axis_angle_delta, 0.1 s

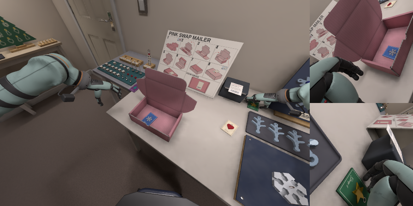R 638 -491 3, 20 -14 -97, 56 83 0, 36, tips 13 6 95, 13 72 95, 6 37 63. L 500 240 137, 0 0 -100, -62 78 0, 68, tips 12 1 105, 18 -79 105, 3 -79 105. Base. Camera 218 9 465, 65 8 -76, 10 -99 -3

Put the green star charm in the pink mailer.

right position: 0.1 0.0 -0.4; rotation: 0.94 -0.30 0.17 0.2; gripper: 3.1; thumb: 0.0 0.5 -0.4; index: 0.0 -0.5 -0.3; middle: 0.0 0.0 0.0
left position: 0.1 0.0 0.0; gripper: 6.7; thumb: 0.0 0.0 0.0; index: 0.0 0.1 0.0; middle: 0.0 0.1 0.0
base: 0.0 0.0 0.0
